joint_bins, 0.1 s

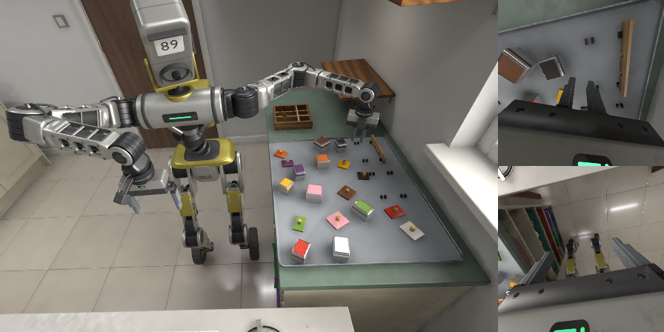R joints 118 22 -105 100 -65 82 -106, 400 -45 208, 0 0 -100, 0 -100 0, 110. L joints 92 137 -94 87 89 -86 104, 15 674 85, 0 0 -100, 44 90 0, 22. Torso joints 413. Base. Camera 861 244 753, -74 -3 -67, 3 100 -8

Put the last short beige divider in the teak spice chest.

128 129 128 128 128 128 128 255 128 128 128 129 128 128 128 51 128 123 128 129
